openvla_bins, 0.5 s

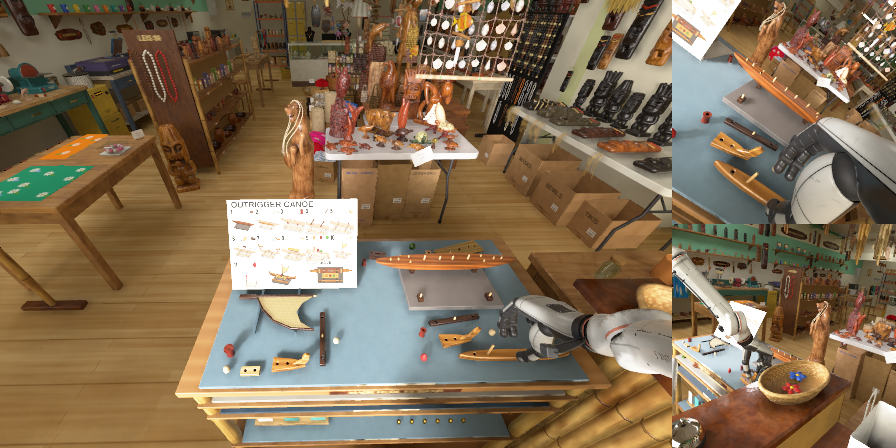R 447 295 674, 1 78 62, -2 -62 78, 38, tips 21 37 176, 34 96 178, 9 96 178, -14 57 94, -30 56 85. Base. Camera 758, 0 -78 -62

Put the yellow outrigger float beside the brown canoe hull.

153 130 140 128 125 128 72 128 128 128 128 128 128 128 128 128 128 128 128 128 128 128 128 128 128
